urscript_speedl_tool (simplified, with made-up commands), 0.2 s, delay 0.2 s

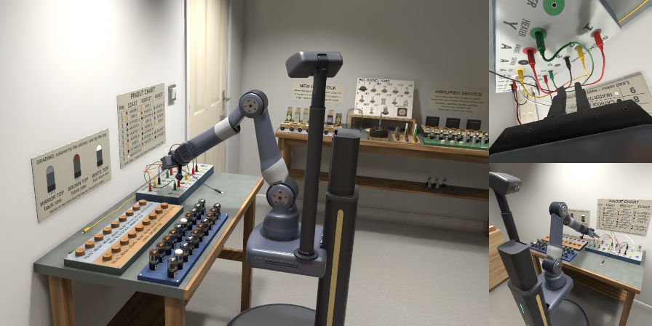R -324 625 1928, -51 54 67, -80 -1 -60, 19. Base. Camera 767, 1 29 96, 100 -3 0

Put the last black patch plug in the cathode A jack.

speedl(in_tool([-0.086, -0.046, -0.169, 0.00, 0.29, -0.10]), a=5)
rq_move(210)
set_base([0.000, 0.000, 0.00])
